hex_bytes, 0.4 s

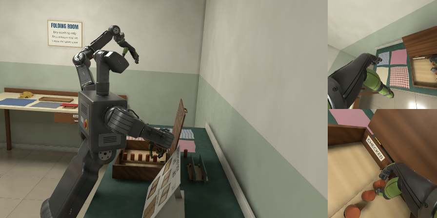R -8 716 1704, -1 100 0, 92 1 39, 32, tips 15 23 124, 24 70 125, 7 70 125, -10 41 65, -22 40 59. L -225 142 1932, 0 100 0, -88 0 -48, 96, tips 15 12 123, 21 -106 124, 4 -106 125, -13 -107 122, -28 -104 102. Base. Camera 777, 1 23 97, 100 -6 0

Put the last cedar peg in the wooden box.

8097FD7F6800800800AA08008008008008008008008008008008008008047F3813800800800800800800000800800800800800800800800800800800800800800800800800800
